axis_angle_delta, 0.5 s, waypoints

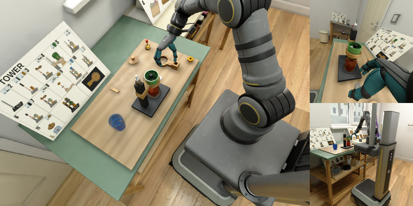R 439 -62 889, -37 23 -90, 53 85 0, 54, tips 12 6 105, 17 73 106, 3 72 105. Base. Camera 137 320 1486, 33 -29 -90, -77 -64 -8

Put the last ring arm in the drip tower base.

position: 1.9 -6.0 -5.8; rotation: 0.00 0.01 1.00 35.9; gripper: 5.4; thumb: 0.0 0.1 0.0; index: 0.0 0.0 0.0; middle: 0.0 0.0 0.0
base: 0.0 0.0 0.0
